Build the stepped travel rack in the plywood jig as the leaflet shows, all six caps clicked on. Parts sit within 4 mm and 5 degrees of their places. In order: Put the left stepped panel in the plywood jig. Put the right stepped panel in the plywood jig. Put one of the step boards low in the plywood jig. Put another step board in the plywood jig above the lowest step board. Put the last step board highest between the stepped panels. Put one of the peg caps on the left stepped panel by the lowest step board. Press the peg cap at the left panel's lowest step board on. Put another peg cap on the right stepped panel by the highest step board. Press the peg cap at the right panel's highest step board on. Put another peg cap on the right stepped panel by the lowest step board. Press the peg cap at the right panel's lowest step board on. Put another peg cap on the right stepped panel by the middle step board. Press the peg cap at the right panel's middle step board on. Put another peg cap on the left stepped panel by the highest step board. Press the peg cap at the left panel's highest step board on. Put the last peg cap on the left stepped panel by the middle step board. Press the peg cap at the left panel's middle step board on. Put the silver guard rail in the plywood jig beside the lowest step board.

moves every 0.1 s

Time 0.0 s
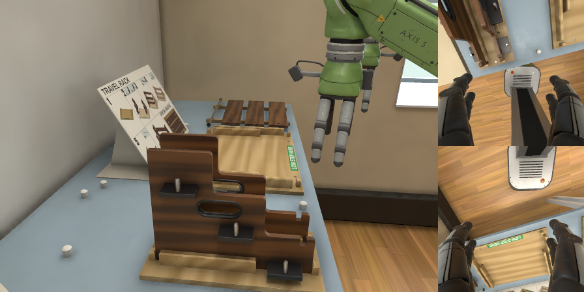C522 R595558472500600500461500408126t518426647i518574647m482574647r482426647e660523441 L553558393500600500540500592126t518574647i518426647m482426647r482574647e614523354

Lt500499500i500501500m500501500r500499500
R494502500t500506500i500494500m500494500r500506500 L493498499501494500500t500494500i500506500m500506500r500494500
R484507500500500499500t500512500i500489500m500489500r500511500 L481497497502485500500t500488500i500512500m500512500r500488500
R472512502499500498500i500489500m500489500r500511500 L469495495504476500500t500488500i500512500m500512500r500488500
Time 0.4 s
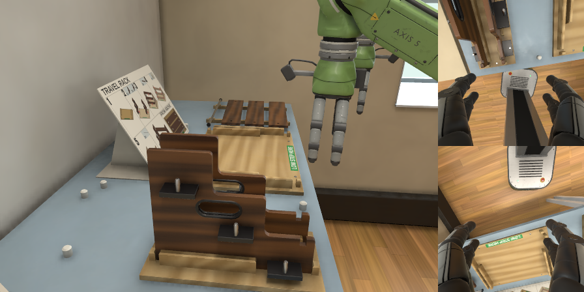C522 R591560472501600500461500408115t518435647i518566647m482566647r482434647e657524443 L548557392500600502526498597115t518565647i518435647m482435647r482565647e611523355

R464515505498500497500t500509499i500489499m500489499r500511499 L462493494505470500500t500491500i500511500m500511500r500489500
R463517513498500497500t500506500i500489500m500489500r500511500 L459491493506467500500t500494500i500511500m500511500r500489500
R467518521497500496500t500506500i500489500m500489500r500511500 L460491491506465500500t500495500i500511500m500511500r500489500
R480516530497500496500t500506500i500495500m500495500r500505500e468498518 L463490490507465500500t500495500i500511500m500511500r500489500
